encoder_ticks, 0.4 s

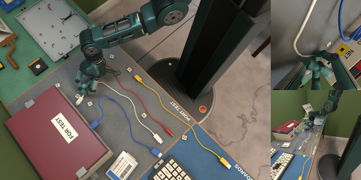R joints 18 9 67 2 -73 -45, 493 -56 811, 62 30 -73, 65 33 69, 13, tips 0 30 106, 6 3 151, -7 4 151. Torso joints 823. Base. Camera 444 300 1594, -15 -31 -94, -87 50 -3
2252,2151,2806,2072,1218,1537,13,0,30,106,6,3,151,-7,4,151,823,0,0,2048

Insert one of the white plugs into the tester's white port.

2266,2134,2825,2077,1209,1528,18,0,30,106,-7,-4,143,13,-7,140,823,0,0,2048
